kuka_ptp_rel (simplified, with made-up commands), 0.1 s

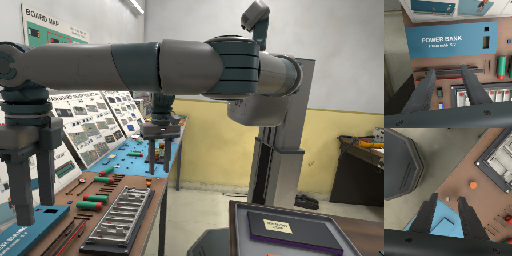R joints 88 -9 -101 89 -92 80 -9, 476 192 41, 0 0 -100, 95 30 0, 42. L joints 89 47 -93 61 -89 86 4, 727 483 96, 0 0 -100, -17 -99 0, 50. Torso joints 722. Base. Camera 533 894 352, -22 -95 -21, -97 21 7

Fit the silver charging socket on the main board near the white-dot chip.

R: PTP_REL {A1 -0.09, A2 -0.09, A3 -0.07, A4 -0.12, A5 -0.07, A6 -0.06, A7 -0.02}
